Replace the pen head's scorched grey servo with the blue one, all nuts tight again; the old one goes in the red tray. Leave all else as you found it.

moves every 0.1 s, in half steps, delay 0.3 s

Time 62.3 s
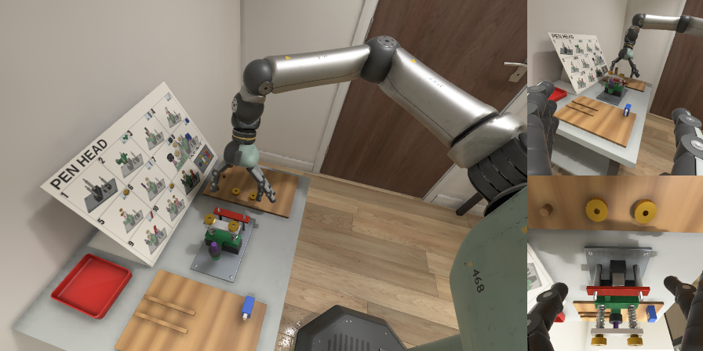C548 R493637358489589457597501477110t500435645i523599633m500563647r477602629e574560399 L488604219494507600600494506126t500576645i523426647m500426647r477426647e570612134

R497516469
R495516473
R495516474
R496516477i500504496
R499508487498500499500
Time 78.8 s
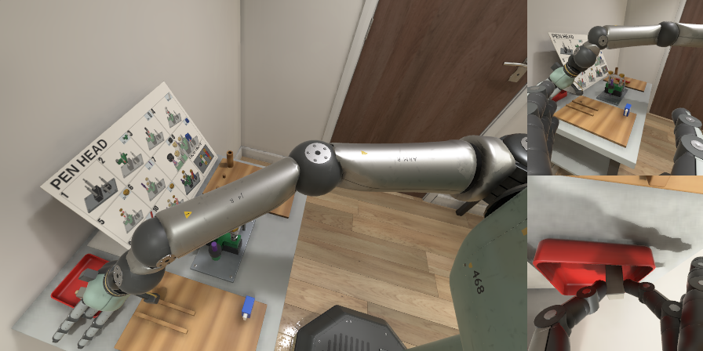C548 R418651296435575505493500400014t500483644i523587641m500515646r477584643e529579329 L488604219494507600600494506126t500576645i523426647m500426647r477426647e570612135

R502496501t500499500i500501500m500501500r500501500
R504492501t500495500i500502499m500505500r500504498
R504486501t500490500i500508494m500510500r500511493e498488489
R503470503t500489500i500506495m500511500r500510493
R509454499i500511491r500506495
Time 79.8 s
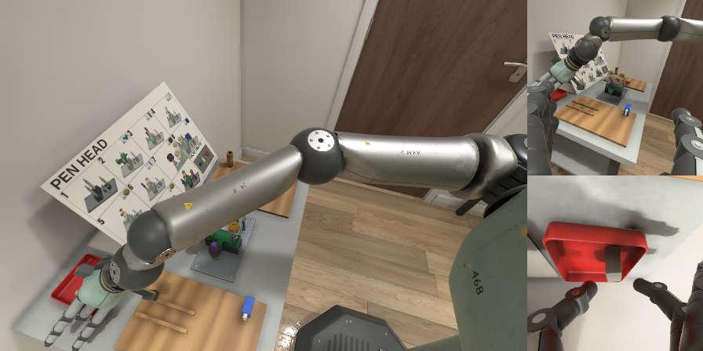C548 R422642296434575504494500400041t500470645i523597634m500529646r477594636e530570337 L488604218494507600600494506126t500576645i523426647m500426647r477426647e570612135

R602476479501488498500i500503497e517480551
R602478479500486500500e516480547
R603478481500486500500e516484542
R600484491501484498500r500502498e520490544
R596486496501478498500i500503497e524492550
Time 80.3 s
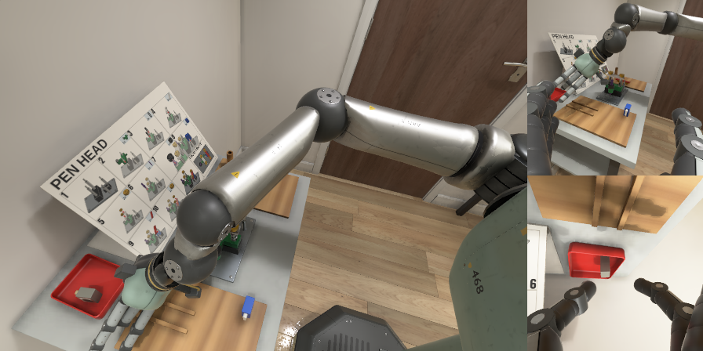C548 R448633290434575496506500400042t500469645i523601631m500529646r477601631e535564355 L488604219494507600600494506126t500576645i523426647m500426647r477426647e570612135

R589490502499466497500e535496567
R581494507499458497500
R578498515500452500500
R575502516500452500500
R573502517498452499500
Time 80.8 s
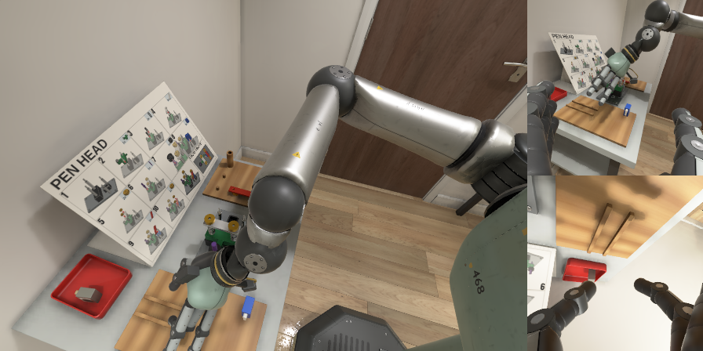C548 R473629288437576482528500404042t500469645i523600631m500529646r477601631e544562372 L488604218494507600600494506126t500576645i523426647m500426647r477426647e570612135

R575502518498452499500
R572504519500452500500
R568508519500452500500
R556518521498452499500
R544530525498452499500e542514531
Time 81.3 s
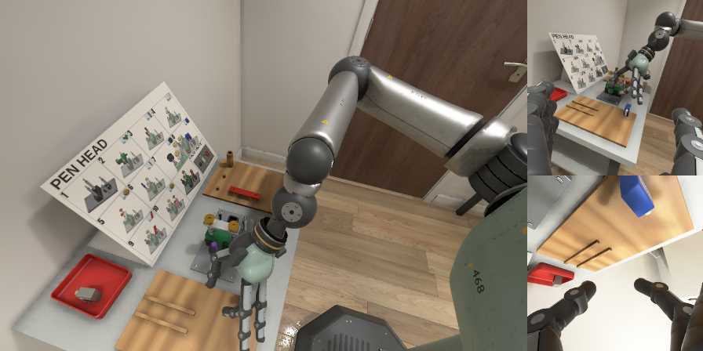C548 R493630291451575457567500425042t500469645i523600631m500529646r477601631e561567391 L488604219494507600600494506126t500576645i523426647m500426647r477426647e570612134

R527542530500456500500e526514521
R517548528500460500500
R509540521500470500500
R504526517500480500500
R505514508500490500500
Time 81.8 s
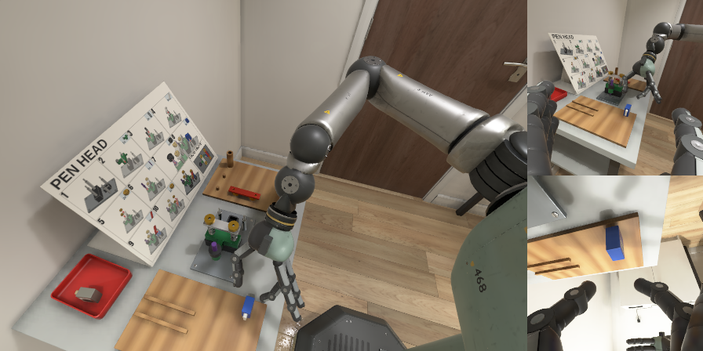C548 R505636297472575441590500457042t500469645i523600631m500529646r477601631e570571398 L488604219494507600600494506126t500576645i523426647m500426647r477426647e570611134

hold
hold
hold
R498508495t500503500i500502498m500497500r500502498
R496516488t500505500m500496500
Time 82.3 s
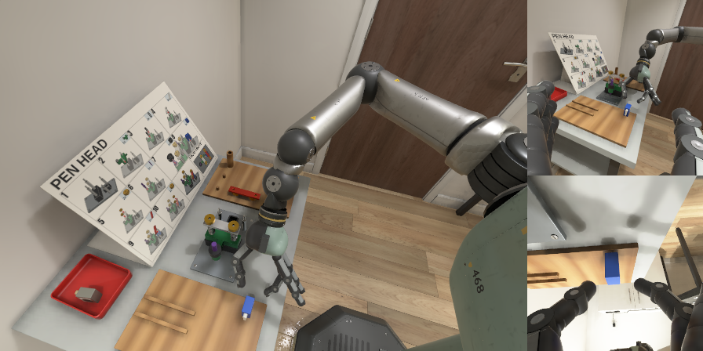C548 R507643300482575437596500473042t500469645i523600631m500529646r477601631e571573398 L488604219494507600600494506126t500576645i523426647m500426647r477426647e570612134

R495520485m500496500
R494518487t500505500m500496500
R497514490t500505500m500496500
R499512491502500501500t500505500m500496500
R500508494t500505500m500496500
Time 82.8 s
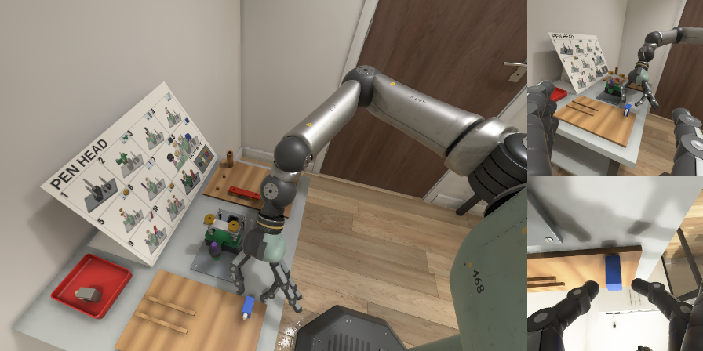C548 R505647297482575437596500472034t500474645i523600632m500525646r477600631e568576396 L488604219494507600600494506126t500576645i523426647m500426647r477426647e570612134

R499504497t500505500m500496500
Rt500505500m500496500
Rt500505500m500496500
Rt500505500m500496500
Rt500505500m500496500
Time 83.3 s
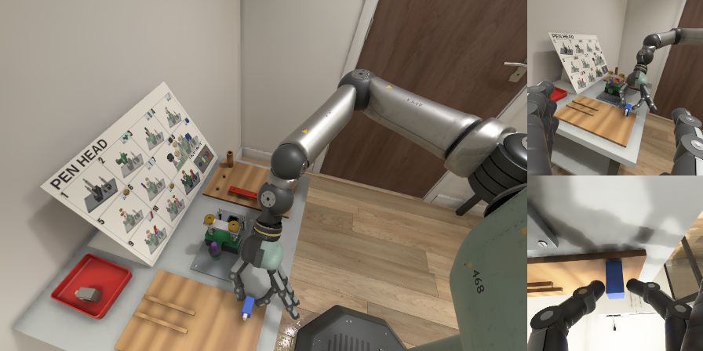C548 R504649295482576437596500472021t500480645i523600632m500519646r477600631e566577395 L488604219494507600600494506126t500576645i523426647m500426647r477426647e570612134

Rt500504499m500494498r500502498
Rt500512495i500500499m500481492r500499500
Rt500519490i500497502m500469484r500496503
R504496501t500521489i500494504m500467482r500494504
R504476501t500522489i500495504m500467482r500495504
R503452503t500521490i500497502r500497502
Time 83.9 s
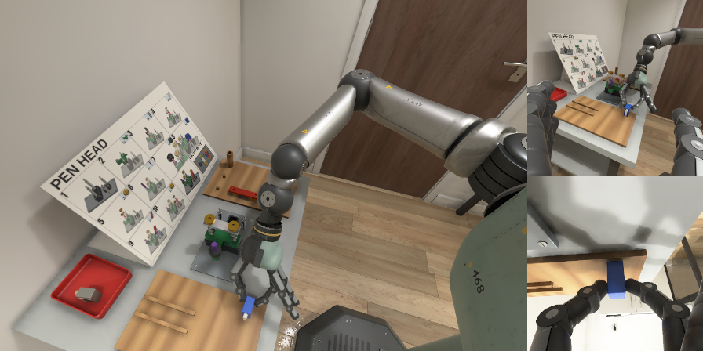C548 R504649295482576437596500472015t500484645i523598633m500517646r477598633e566577395 L488604219494507600600494506126t500576645i523426647m500426647r477426647e570612134

R507434515i500499501
R513428533498500499500r500499501
R525442563i500498501r500497502e557466536
R533462587
R538476602
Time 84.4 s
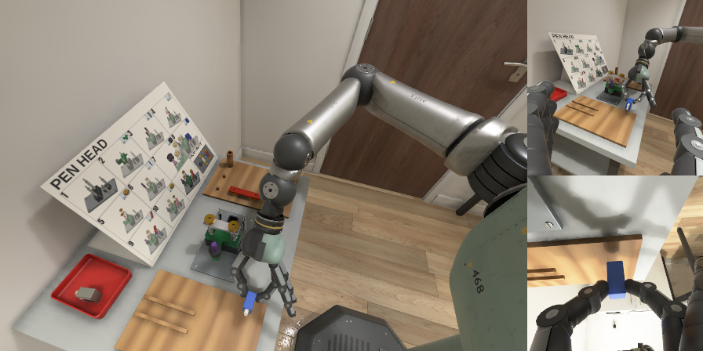C548 R505638297482576437596500472013t500485644i523590639m500516646r477590639e570571398 L488604219494507600600494506126t500576645i523426647m500426647r477426647e570612134

R538482604i500497502r500499500
R536484603i500496502
R530486601r500499500
R501488599i500498501r500496502
R466490590i500497501r500495503
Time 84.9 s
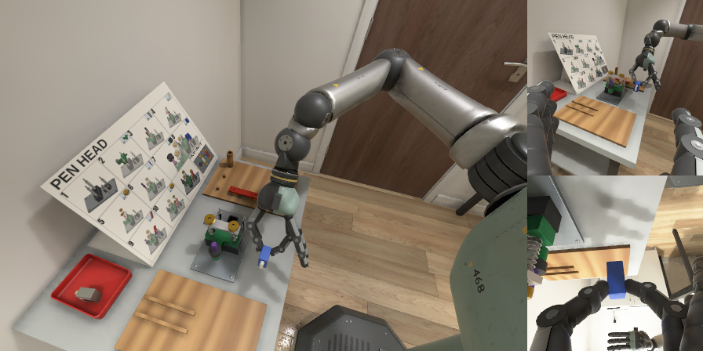C548 R513630319482575437596500472013t500485644i523588641m500516646r477587641e589568406 L488604219494507600600494506126t500576645i523426647m500426647r477426647e570612134

R432498573500500500500e459482489
R412504552e431484480
R412510535t500520490i500496502e422492475
R425520523
R449536511
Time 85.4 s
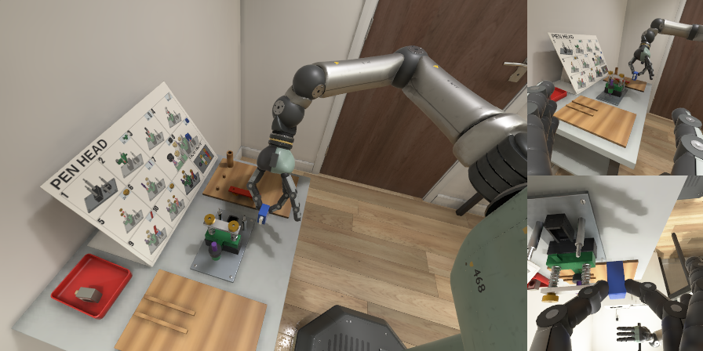C548 R507628345482575436596499472013t500485644i523581644m500516646r477582644e591565407 L488604219494507600600494506126t500576645i523426647m500426647r477426647e569612134

R472546500
R489544494
R498534493
R502520494
hold
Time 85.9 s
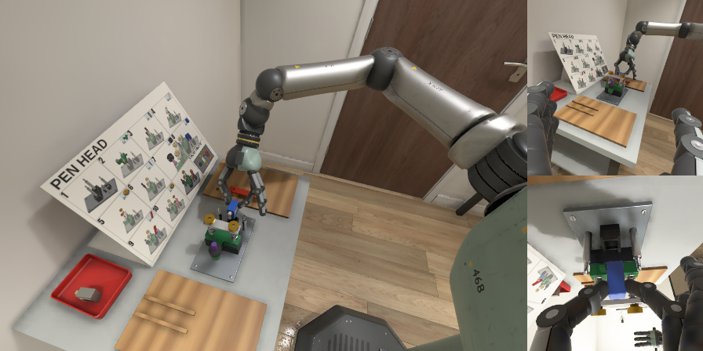C548 R491637349482575436596499472013t500485644i523578645m500516646r477581644e579568403 L488604219494507600600494506126t500576645i523426647m500426647r477426647e570611134

hold
R502498501
hold
R500504500496498500500
R498508499494496500500
R498510499494494500500
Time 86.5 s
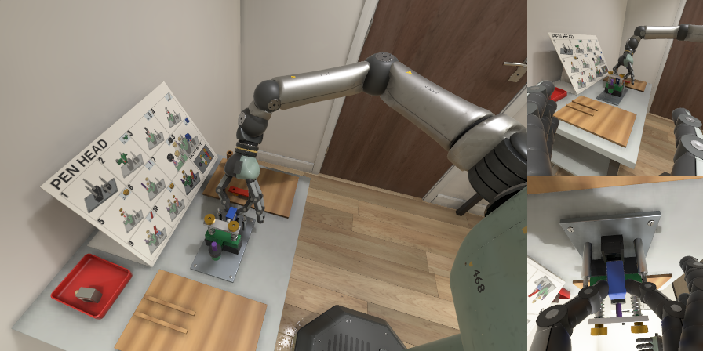C548 R491640348482575436596499472013t500485644i523578645m500516646r477581644e579569403 L488604219494507600600494506126t500576645i523426647m500426647r477426647e570611134

R498508499496496500500
R501508498
R502506501503500499500
R503502503510500497500
R503500503514500497500
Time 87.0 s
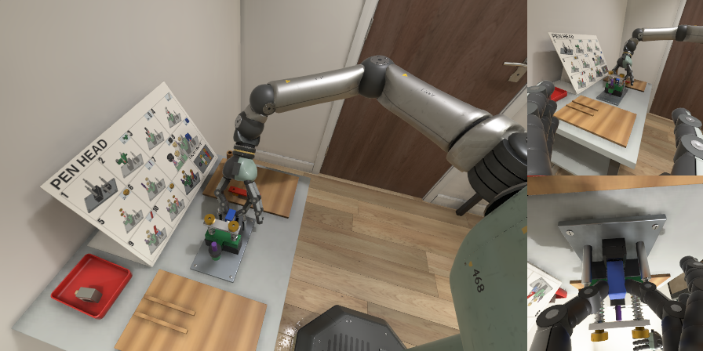C548 R490643348484572432597498475013t500485644i523578645m500516646r477581644e576571401 L488604219494507600600494506126t500576645i523426647m500426647r477426647e570611134

R502500501514500497500
R502502501510500497500
R502506501
R502508501
R502508501
